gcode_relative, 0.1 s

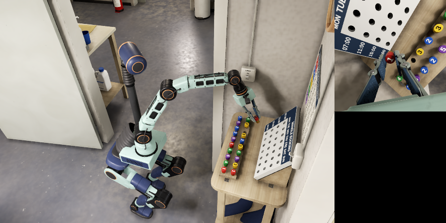R 653 213 945, 47 1 -88, -62 -71 -34, 24. Base. Camera 748 -1003 2115, -34 65 -68, 92 38 -10

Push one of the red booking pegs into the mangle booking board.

G91 G1 X10.6 Y0.3 Z9.6 A0.2 B-4.4 C0.0 S0.0
